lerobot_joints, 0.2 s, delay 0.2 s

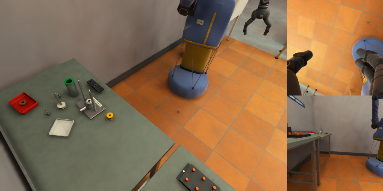R joints 151 -7 -95 108 -37 42 -33, 343 390 1076, 0 21 -98, -9 -97 -21, 110, tips 0 -69 177, 15 63 178, -15 64 178. Torso joints 450. Base. Camera 1824 86 1697, -61 -25 -76, -41 91 4
{"j1.pos": 151.3, "j2.pos": -7.0, "j3.pos": -95.0, "j4.pos": 108.3, "j5.pos": -36.6, "j6.pos": 41.9, "j7.pos": -33.4, "grip.pos": 72, "thumb_x.pos": 0.0, "thumb_y.pos": -69.0, "thumb_z.pos": 176.9, "index_x.pos": 15.2, "index_y.pos": 63.1, "index_z.pos": 177.9, "middle_x.pos": -15.2, "middle_y.pos": 64.2, "middle_z.pos": 178.0, "t1.pos": 449.6, "forward.pos": 0.0, "left.pos": 0.0, "turn_left.pos": 0.0}

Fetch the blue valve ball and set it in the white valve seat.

{"j1.pos": 148.4, "j2.pos": -3.3, "j3.pos": -100.2, "j4.pos": 115.5, "j5.pos": -37.6, "j6.pos": 38.9, "j7.pos": -30.8, "grip.pos": 52, "thumb_x.pos": 0.0, "thumb_y.pos": -56.8, "thumb_z.pos": 176.8, "index_x.pos": 15.2, "index_y.pos": 42.6, "index_z.pos": 177.8, "middle_x.pos": -15.2, "middle_y.pos": 44.7, "middle_z.pos": 177.9, "t1.pos": 449.7, "forward.pos": 0.0, "left.pos": -0.1, "turn_left.pos": 0.0}
